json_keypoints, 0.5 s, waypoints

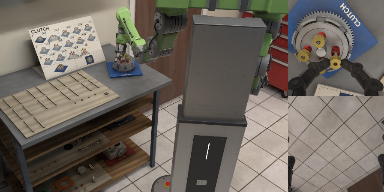R 349 -297 85, 0 0 -100, 0 100 0, 126, tips 18 -74 147, 18 74 147, -18 74 147, -18 -74 147. L 515 444 116, 1 0 -100, -88 48 -1, 126, tips 18 103 129, 18 -104 128, -18 -15 148, -18 15 147. Base. Camera -1206 246 976, 83 3 -55, 6 -100 3
{"right": {"points": [349.6, -296.7, 205.2, 349.4, -369.7, 85.2, 349.4, -223.6, 85.2], "thumb": [18.4, -73.8, 146.7], "index": [18.4, 73.7, 146.7], "middle": [-18.4, 73.7, 146.7], "ring": [-18.4, -73.6, 146.7]}, "left": {"points": [513.9, 444.4, 236.0, 450.7, 479.1, 115.5, 578.7, 408.8, 116.6], "thumb": [18.4, 103.2, 128.6], "index": [18.4, -104.2, 127.7], "middle": [-18.4, -15.5, 147.6], "ring": [-18.4, 14.7, 147.5]}, "base": [0.0, 0.0, 0.000]}

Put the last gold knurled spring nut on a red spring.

{"right": {"points": [349.8, -296.7, 205.1, 349.5, -369.7, 85.1, 349.6, -223.6, 85.2]}, "left": {"points": [512.9, 444.7, 222.1, 449.8, 479.5, 101.6, 577.8, 409.1, 102.7], "thumb": [18.4, 103.2, 128.5], "index": [18.4, -104.9, 126.0], "middle": [-18.4, -2.8, 142.8], "ring": [-18.4, 2.4, 142.6]}, "base": [0.0, 0.1, 0.000]}
